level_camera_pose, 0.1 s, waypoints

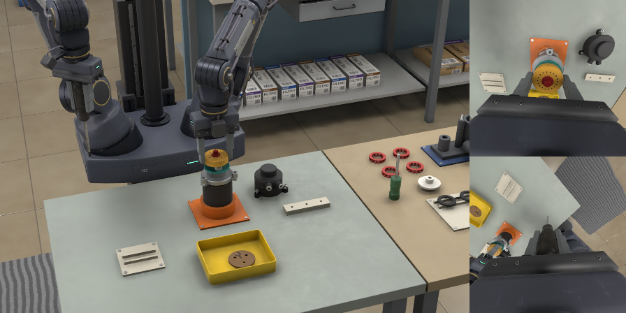R -373 820 1591, 0 100 0, -91 0 42, 29. L -66 979 1613, 0 100 0, 96 0 29, 59. Base. Camera 1146, -1 52 85, 100 2 0
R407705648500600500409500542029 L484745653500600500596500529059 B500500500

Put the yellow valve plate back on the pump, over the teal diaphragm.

R407705648500600500409500541019 L484747653500600500596500529053 B499500500
